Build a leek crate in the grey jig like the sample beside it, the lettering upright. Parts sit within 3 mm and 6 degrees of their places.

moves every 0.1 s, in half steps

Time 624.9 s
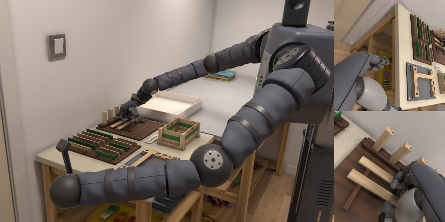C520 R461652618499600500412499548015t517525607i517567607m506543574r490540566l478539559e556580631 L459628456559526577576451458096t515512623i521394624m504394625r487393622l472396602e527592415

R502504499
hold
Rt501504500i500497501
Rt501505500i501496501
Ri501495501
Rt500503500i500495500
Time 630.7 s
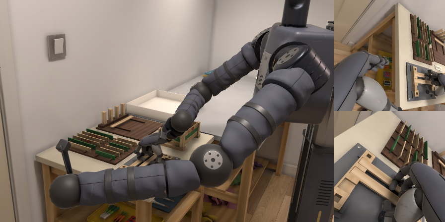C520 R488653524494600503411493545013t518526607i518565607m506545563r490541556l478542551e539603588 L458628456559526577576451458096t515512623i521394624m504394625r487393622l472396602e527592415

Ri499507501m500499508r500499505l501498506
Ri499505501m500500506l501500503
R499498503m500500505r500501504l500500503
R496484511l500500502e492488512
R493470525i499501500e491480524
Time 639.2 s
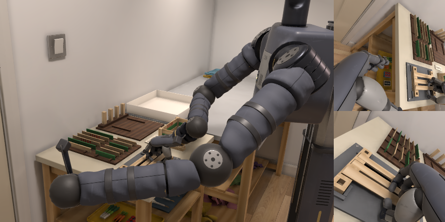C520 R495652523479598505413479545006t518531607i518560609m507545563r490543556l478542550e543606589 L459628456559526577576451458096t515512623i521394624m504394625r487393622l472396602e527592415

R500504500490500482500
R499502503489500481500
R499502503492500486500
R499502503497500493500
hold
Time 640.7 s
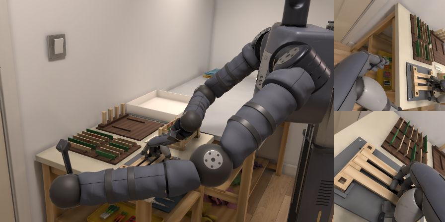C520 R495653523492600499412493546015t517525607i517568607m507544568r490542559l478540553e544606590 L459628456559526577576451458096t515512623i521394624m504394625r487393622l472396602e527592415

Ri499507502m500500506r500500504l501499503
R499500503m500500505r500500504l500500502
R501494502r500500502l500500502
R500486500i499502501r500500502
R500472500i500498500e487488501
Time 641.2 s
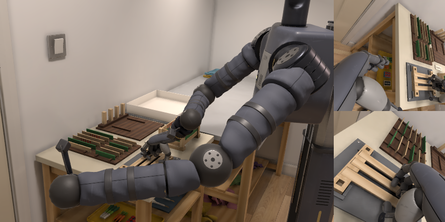C520 R495650523492600499412493547018t517525606i516572608m507543574r490541564l478539558e543606590 L458628456559526577576451458096t515512623i521394624m504394625r487393622l472396602e527592415

R500460500i500496499r500500501l501500502
R500472500r500499501
Ri500498500
Ri500499500r500499501
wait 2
Rt501498504i499503506
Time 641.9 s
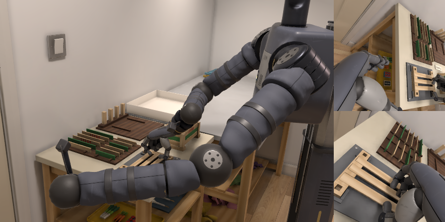C520 R495646523492600499412493546016t517525606i517568608m507543574r490540566l479539559e541604591 L458628456559526577576451458096t515512623i521394624m504394625r487393622l472396602e527592415

Rt501488514i498515515
Rt502475517i498529516
Rt500468512i499531508
Rt498475504i501520501
Rt497487500i501509499
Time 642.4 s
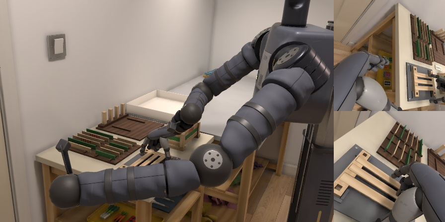C520 R495646523492600499412493546068t517491624i515604624m507543574r490540566l479539559e541604591 L458628456559526577576451458096t515512623i521394624m504394625r487393622l472396602e527592415

Rt497495499
hold
hold
R485490522t500508501i500496501
R468480547499500498500t500516501i500489501
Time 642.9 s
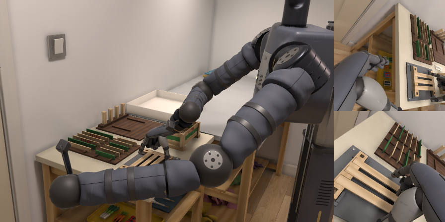C520 R493644526492600499412493546065t515493624i515603625m507543574r490540566l479539559e541603592 L458628455559526577576451458096t515512623i521394624m504394625r487393622l472396602e527592415

R452474569t500515501i500489501
R443476584501500497500t500512500i500486500e499462562
R438476593t500512500i500486500e501458563
R434478594501502497500t500514500i500486500e506460559
R434480594t500513500i500487500e507464551
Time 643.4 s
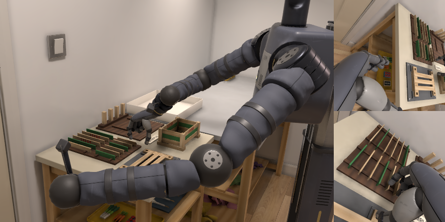C520 R477638550495600499412496547032t515515625i515581625m507543574r490540566l479539559e542594608 L458628456559526577576451458096t515512623i521394624m504394625r487393622l472396602e527592415

R436480593501500497500t500510500i500488500e507464547
R436482593t500508500i500488500e507464541
R434482594499502498500t500498500i500499500
R434484594t500504499i500495499m500500499r500500499l500500499
R436484593502500499500t500502500i499497500m499500500r500500501l500499500
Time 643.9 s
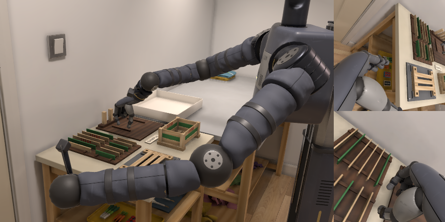C520 R459634575497600499412498548019t515522624i515569625m507543574r490540566l479539559e543585617 L458628456559526577576451458096t515512623i521394624m504394625r487393622l472396602e527592415

R436484593501500497500t500504500r500500501
R436484593t500501500i500501500m500500501r500500501
R435488596502502499500t500505499i501496499m500501500r500500499
R436490593t500502500i500499500m500501501e480476494
R441492585502500499500t500503500i500497500m500500499l500501500e475474489
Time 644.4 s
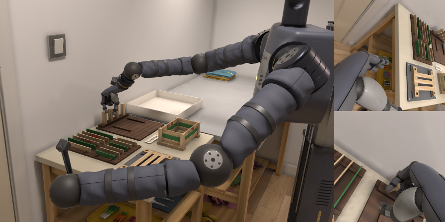C520 R442630601499600500412499548013t515527624i515567625m506544574r490540566l479539559e540578618 L458628456559526577576451458096t515512623i521394624m504394625r487393622l472396602e527592415

R448492575t500506499i500494499m500500497r500500497l501501498
R459498557500500500500t500499500i500501500m500500501r500500501l500501500
R474504540i500502501m500500502r500500501l500500501
R486504519m500500502
R496502506502500499500
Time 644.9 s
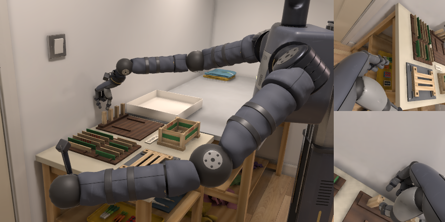C520 R434630613500600500412500548014t515527624i516567626m506543574r490540566l478539560e535575615 L458628456559526577576451458096t515512623i521394624m504394625r487393622l472396602e527592415

hold
hold
hold
hold
R502518499498502501500
R502536499
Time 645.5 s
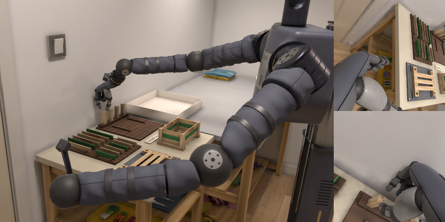C520 R434632612500600500413500548014t515526624i516567626m506543574r490540566l478539560e535576614 L458628456559526577576451458096t515512623i521394624m504394625r487393622l472396602e527592415

R502540499500502500500
R502532499
R500520500
R501512502
hold
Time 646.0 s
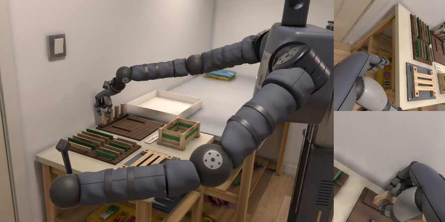C520 R434639612500600500413500549014t515526624i516567626m506543574r490540566l478539560e535579612 L458628456559526577576451458096t515512623i521394624m504394625r487393622l472396602e527592415

hold
hold
Rt500504500i500494499
hold
Rt500504500i500494500
Rt500504500i500496500
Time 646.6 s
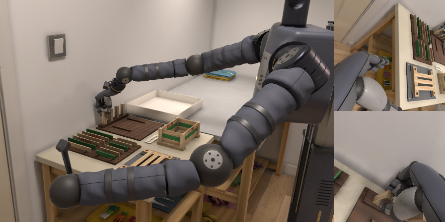C520 R434639612500600500413500549008t515530624i516562625m506543574r490540566l478539560e535579612 L458628456559526577576451458096t515512623i521394624m504394625r487393622l472396602e527592415

Ri500496500
Rt500503500i501495500
Rt500502499i500497499
Rt500506498i501494498m500500498r500501498l501500498
Rt501510497i501491496m500500497r500500497
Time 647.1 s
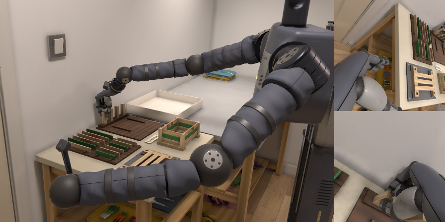C520 R434639612500600500413500549005t515531624i516559625m506544574r490540566l479539560e535579612 L458628456559526577576451458096t515512623i521394624m504394625r487393622l472396602e527592415

Rm500500497l501500497
R501490497m500500497r500500497l501500497
R504470494500498500500m500500497r500500497
R523462477501486502500i501492498m500500497r500500497l500500498
R553472446500468500500m500500497r500500497l500500498
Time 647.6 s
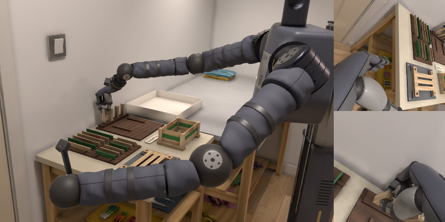C520 R436634610499600500411499545004t515532624i516558625m506544569r490540561l479539555e537578615 L458628456559526577576451458096t515512623i521394624m504394625r487393622l472396602e527592415

R576486425500456500500e558500562
R583490416500450500500m500500497r500501497l500501498
R584496413499448498500
R583498411499448498500
R583498411499448498500m500500497r499501499l500501498
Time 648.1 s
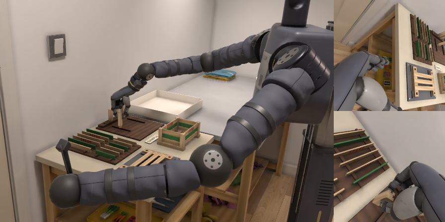C520 R457632588499600501400499503004t515532624i516558625m507544566r491541558l479540553e551578629 L458628456559526577576451458096t515512623i521394624m504394625r487393622l472396602e527592415

R583498411497448499500
R583500411497448499500e523492518
R583502411499448498500m500501499r500501499l500501499
R582500412499448498500
R583502411499448498500
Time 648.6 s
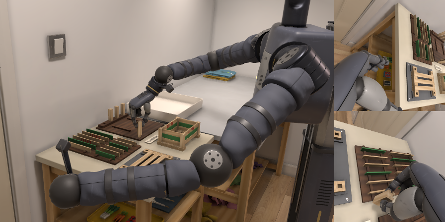C520 R480632564499600500410499456004t515532624i516558625m507545563r490542556l478542551e557577633 L458628456559526577576451458096t515512623i521394624m504394625r487393622l472396602e527592415

R584504413499448498500
R583506411499448498500
R579506415499450498500
R576508419500452500500
R563512433498460501500e482508484
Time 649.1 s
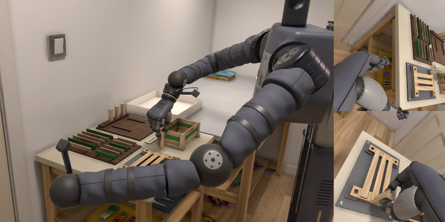C520 R502633541499600501440500420004t515532624i516558625m507545563r490542556l478542551e555580630 L458628456559526577576451458096t515512623i521394624m504394625r487393622l472396602e527592415

R544514455497474499500
R523512477499486498500
R510508489
R501502497
hold
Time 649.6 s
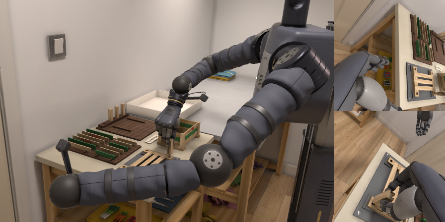C520 R508636534500600500452500412004t515532624i516558625m507545563r490542556l478542551e553581628 L458628456559526577576451458096t515512623i521394624m504394625r487393622l472396602e527592415

hold
hold
R502500504498500501500
R502500505496502502500
R502502505
R501506502
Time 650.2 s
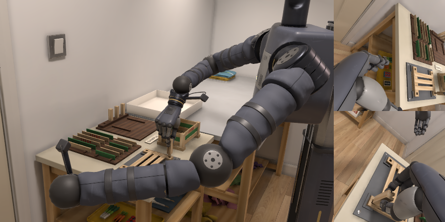C520 R508636535499600498451498413004t515532624i516558625m507545563r490542556l478542551e554581629 L458628456559526577576451458096t515512623i521394624m504394625r487393622l472396602e527592415

R500508500
R500510500
R500512500
R500512500
R500510500
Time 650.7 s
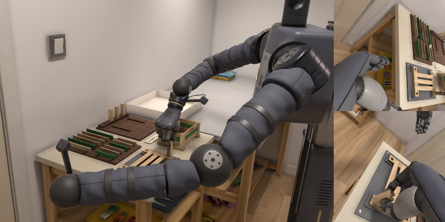C520 R508639535499600498451498413004t515532624i516558625m507545563r490542556l478542551e555582628 L458628456559526577576451458096t515512623i521394624m504394625r487393622l472396602e527592415

R500508500
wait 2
Rt501507498i501493498r500501500
R500500500t500502499i500498499
Rt500499500i500501500r500499500
Rt500498500i500502500r500499500
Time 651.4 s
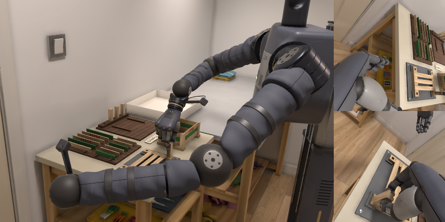C520 R508639535499600498451498413006t515531624i516560625m507545563r490542556l478542551e555583628 L458628456559526577576451458096t515512623i521394624m504394625r487393622l472396602e527592415

R500498500t500497500i500503500
R500494500t500496500i499504500
R500476500t500496500i499506500m500499505r500500503l500498504
R498456505t500498500m500499504r500499504l500499503
R480452529503500503500m500499508r500499507l501498506
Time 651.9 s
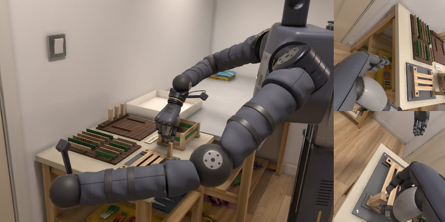C520 R507633536499600498451498413013t515527624i515566625m507544567r490541559l478541554e554581629 L458628456559526577576451458096t515512623i521394624m504394625r487393622l472396602e527592415

R459462555504500505500m500500504
R441476576505500507500m500501504r500499504l500500503
R433486586506500508500m500500502r500500502l500500502
R430492590504500509500m499500502r500500502l500500502
R432496589504500509500m499500502l501499502
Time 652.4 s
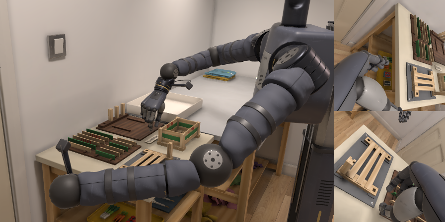C520 R490628558492600503451498413014t515527624i515567625m506544572r490540565l478540559e558572635 L458628456559526577576451458096t515512623i521394624m504394625r487393622l472396602e527592415

R432496589507500510500m500500502
R430496590507500510500m500500502r500500501
R430498590507500510500
R432500589507500510500
R434500588506500508500e487494495
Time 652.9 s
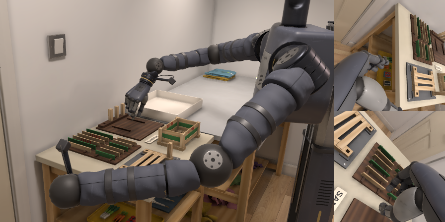C520 R471628582483598508451499413014t515527624i515567625m506544574r490540566l479539559e559570636 L458628456559526577576451458096t515512623i521394624m504394625r487393622l472396602e527592415

R432500589506500508500e481496491
R432500589507500510500e479502487
R432502589507500510500e472506482
R432504589507500510500e465506476
R432504589507500510500
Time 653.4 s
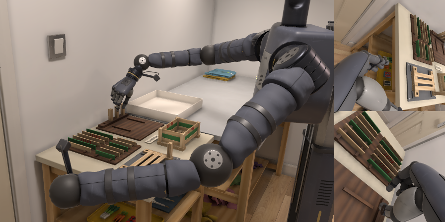C520 R452628607475596513451499413014t515527624i515567625m506544574r490540566l479539559e552570632 L458628456559526577576451458096t515512623i521394624m504394625r487393622l472396602e527592415

R438506582507500510500
R444508572506500508500
R459510555505500507500
R471510539504500505500
R485506520
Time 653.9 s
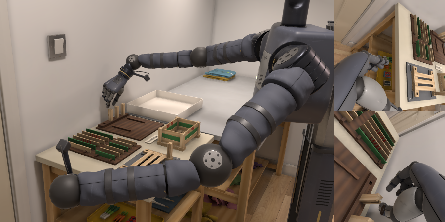C520 R440630622470594516452499412014t515527624i515567625m506544574r490540566l479539559e540572622 L458628456559526577576451458096t515512623i521394624m504394625r487393622l472396602e527592415

hold
hold
R503500501
hold
R500504500
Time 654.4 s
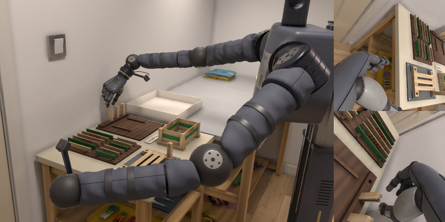C520 R440630622469594517452500413014t515527624i515567625m506544574r490540566l479539559e539572621 L458628456559526577576451458096t515512623i521394624m504394625r487393622l472396602e527592415

R500520500502502499500
R503536501
R503538501
R500532500
R500522500
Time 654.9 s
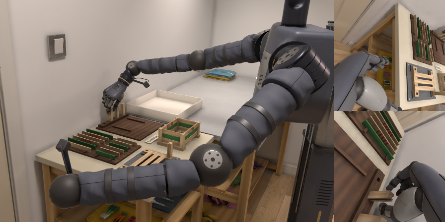C520 R441639622470594517451500413014t515527624i515567625m506544574r490540566l479539559e538575618 L458628456559526577576451458096t515512623i521394624m504394625r487393622l472396602e527592415

R500512500
hold
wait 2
Rt500504501i500495500
hold
Rt500504500i501494500
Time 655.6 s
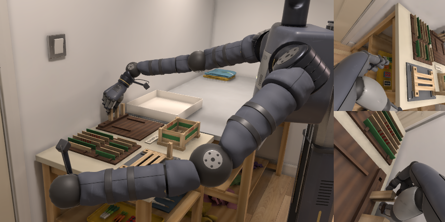C520 R441640622470594517451500413010t515529625i515564626m506544574r490540566l479539559e538575617 L458628456559526577576451458096t515512623i521394624m504394625r487393622l472396602e527592415

Rt500506500i501494500
Ri501494500
Rt500502500i500496500
Rt500503498i500495498r500500499
Rt501508497i501491496m500500497r500500497l500500498
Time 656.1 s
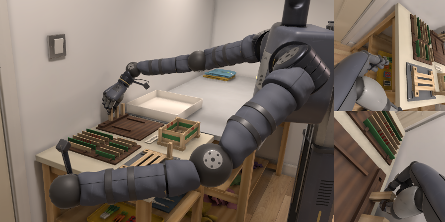C520 R441639622470594517451500413005t515531625i516559626m506544574r490540566l479539559e538575617 L458628456559526577576451458096t515512623i521394624m504394625r487393622l472396602e527592415

Rt501511496i502490496
Rm500500497r500500497l501500497
R501490497t501511497m500500497r500500497
R502472495m500500497l501501497
R505464481500508500500m500500497r500500497
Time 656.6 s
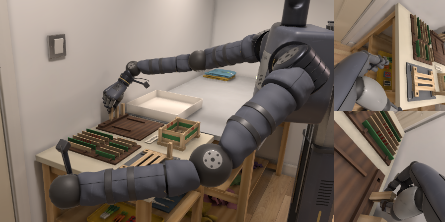C520 R441637622470594518451501413004t515532624i516558625m506544569r490540562l479539556e539575619 L458628456559526577576451458096t515512623i521394624m504394625r487393622l472396602e527592415

R511472451500522500500e541486550
R519484428500530500500t501510497m500500497r500500497l500500498
R520490417500532500500
R521492408497534499500
R522492405497536499500m500500497r499501498l500501498
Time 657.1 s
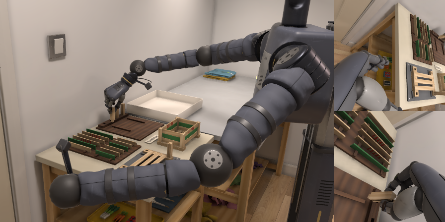C520 R445632604476594525430501428004t515532624i516558625m506544566r491540558l479540553e547570629 L458628456559526577576451458096t515512623i521394624m504394625r487393622l472396602e527592415

R522492405498538501500e495508493
R522494401498540501500e485520480
R522496396500544500500
R521494393500546500500m500501499r500502499l500501499
R522494390500546500500
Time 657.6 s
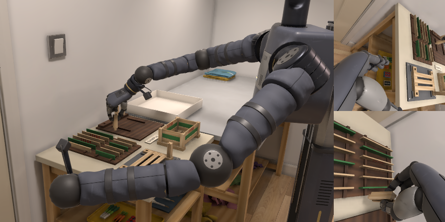C520 R452631577487594532409501459004t515532624i516558625m506544563r490541557l479541551e542575622 L458628456559526576576451458096t515512623i521394624m504394625r487393622l472396602e527592415

R524496389500546500500
R525500388501548502500e446526412
R526502390500548500500
R524502391500546500500
R524504391500546500500
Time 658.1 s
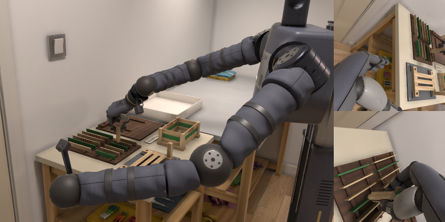C520 R459631547501594534400500502004t515533624i516558625m506545563r490543556l478542551e529583598 L458628456559526577576451458096t515512623i521394624m504394625r487393622l472396602e527592415

R524506391500546500500
R525510393500544500500e475512367
R525514397502542499500e480494374
R522516410502538499500e483476385
R516518432500528500500e488472413
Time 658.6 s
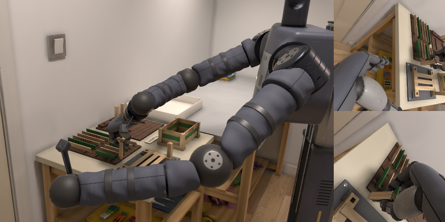C520 R466634519514594532409500541004t515533624i516558625m506545563r490543556l478542551e522584564 L458628456559526577576451458096t515512623i521394624m504394625r487393622l472396602e527592415

R510516458500518500500e495480443
R505510482e499490472
R500504496498502501500
hold
R501500502
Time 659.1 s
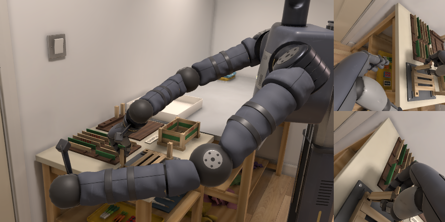C520 R467636513516594530413500549004t515533624i516558625m506545563r490543556l478542551e522581556 L458628456559526577576451458096t515512623i521394624m504394625r487393622l472396602e527592415

hold
hold
R501498502500506496500
R503498503501510493500e495486489
R503500501
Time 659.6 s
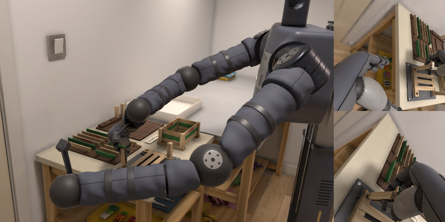C520 R468636514521593530415502552004t515533624i516558625m506545563r490543556l478542551e521580555 L458628456559526576576451458096t515512623i521394624m504394625r487393622l472396602e527592415

R500504500500502500500
R500506500
R501510502
R500512500e499498498
R500512500
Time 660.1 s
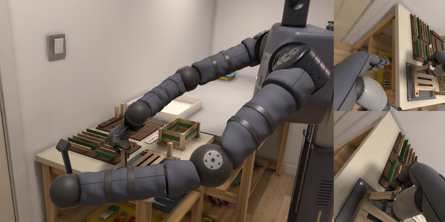C520 R468639514520593530415502553004t515533624i516558625m506545563r490543556l478542551e521580555 L458628456559526577576451458096t515512623i521394624m504394625r487393622l472396602e527592415

R500508500t502510497
R500508500
hold
hold
Rt501508498i500493498
R501500502499502498500t500502499i500498499
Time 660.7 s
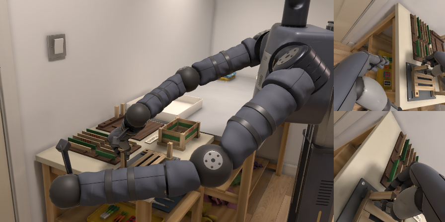C520 R468640514520593530415502553004t515533624i516559625m506545563r490543556l478542551e521580554 L458628456559526577576451458096t515512623i521394624m504394625r487393622l472396602e527592415

Rt500499500i500501500
R500498500t500498500i500502500
Rt500497500i500503500
R500494500t500496500i500504500
R500476500i500505500m500500502r500499501l500499501
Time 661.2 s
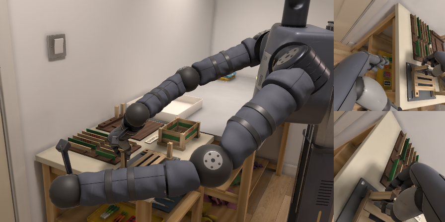C520 R468639514522593529415503553010t515529624i516562625m506545563r490543556l478542551e521580554 L458628456559526577576451458096t515512623i521394624m504394625r487393622l472396602e527592415

R499456507r500497503l501497503
R494452535495500502500m500499507r500498506l500499504e481464556
R489460570490498507500i499501500m500500506r500499504l500499503e483470595
R484474599486500508500m500499507r500500503l500500505e496484620
R483486612484500509500m500499505r500500502
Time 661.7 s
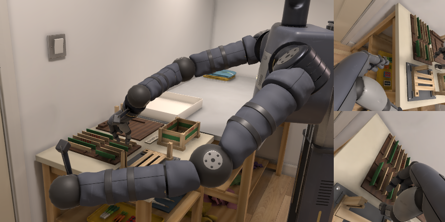C520 R465629526517596523415502553013t515527624i515566625m507544570r490540561l478540555e518574572 L458628456559526577576451458096t515512623i521394624m504394625r487393622l472396602e527592415

R482492615484500509500r500500502l501500504
R482494613484498509500r500500502
R482496613484498509500m500500501r500500502
R482496615484500509500r500500502
R481496615483500512500r500500502
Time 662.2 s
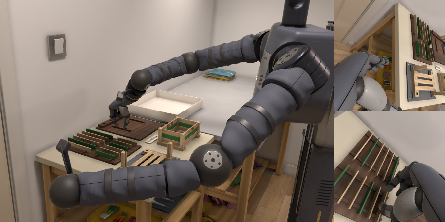C520 R460628557508599509414503551013t515527624i515566625m507543574r490540565l479540559e528574604 L458628456559526577576451458096t515512623i521394624m504394625r487393622l472396602e527592415

R481498615483500512500
R482500615484498509500
R482498613485498511500e557488571
R482500613483500512500e556486563
R482500615483500512500
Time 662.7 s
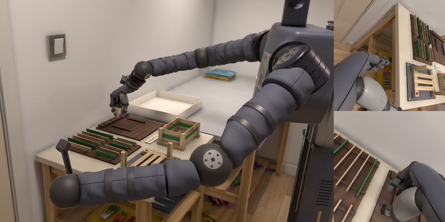C520 R454627587498600493414502550013t515527624i515566625m507543574r490540566l479540559e543572625 L458628456559526577576451458096t515512623i521394624m504394625r487393622l472396602e527592415

R482502615485500511500
R482502615485500511500
R482504613483500512500
R481504611483500512500
R482506604485500511500e516494512
